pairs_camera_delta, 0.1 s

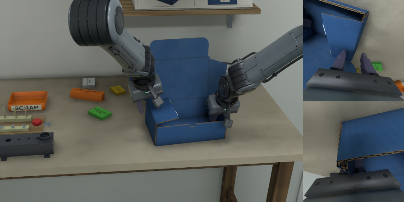R 216 60 1433, -12 51 85, -98 8 -19, 13. L -9 16 1356, 10 57 82, -95 30 -9, 45. Base. Camera 746, 2 -88 -47

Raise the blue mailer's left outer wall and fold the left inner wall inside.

R: position x=+0 y=+4 z=+1 rotation rx=+1.6 ry=-0.6 rz=+0.3 grip=-4 | L: position x=+10 y=+8 z=+4 rotation rx=+3.0 ry=-4.1 rz=+6.8 grip=+1 | base forward=+0 left=+0 turn_left=+0.0
